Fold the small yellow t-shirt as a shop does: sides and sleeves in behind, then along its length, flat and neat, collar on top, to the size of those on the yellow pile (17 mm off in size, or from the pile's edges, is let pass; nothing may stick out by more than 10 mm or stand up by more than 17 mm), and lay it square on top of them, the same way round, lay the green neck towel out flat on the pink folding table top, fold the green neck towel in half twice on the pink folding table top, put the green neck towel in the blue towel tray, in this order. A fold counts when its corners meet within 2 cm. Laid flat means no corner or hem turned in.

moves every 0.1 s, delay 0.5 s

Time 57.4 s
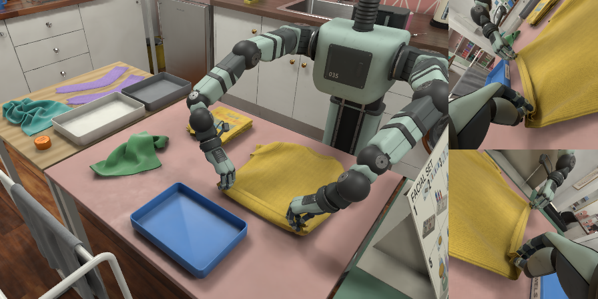C536 R502672442501600500558500419000t514536602i519549605m504549605r490543603e519601514 L551672402500600499591500459000t509455599i518459604m502450607r490459602e625597431

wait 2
Rt503527484 Lt508480488
Rt502520490i498484493m500492496r500501500 Lt506488493i498510494m502512494r500498500
Rt500506498i498493498m499496499r500504500 Lt505502501i499500499m501506497r500495500
Rt498495502i498499500m499499500r500505500 Lt504514505i499494501m501502498r500493500
Rt498494502r500505500 L502499501t504516506i499493502m500502498r500493500
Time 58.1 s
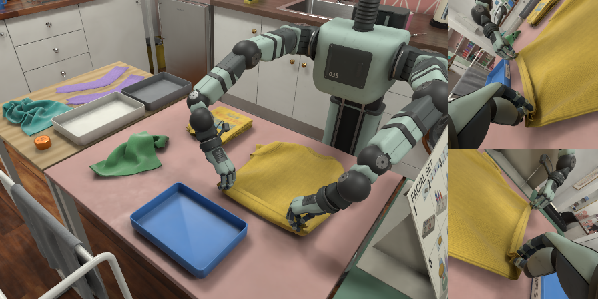C536 R502672442501600500558500419000t514536602i519549605m504549605r490543603e519601514 L551672402500600499591500459000t509455599i518459604m502450607r490459602e625597431

Rt498494502 Lt505518506i499493502
R501499502t499494501i499501500m500501500r500503500 L501499501
Rt500496500i500503500m500503500r500503500 L501499500t500505500i500497500m500497500r500497500
R500500502t500499500i500501500m500501500r500501500 Lt499499499i500500499m500499500r500499500
R500499502t500498500i501504500m500504500r500504500 L501499500t499501499i500497499m500496500r500496500
R499499502t500499500i500502500m500502500r500501500 L501499499t499500500i500499500m500499500r500498500
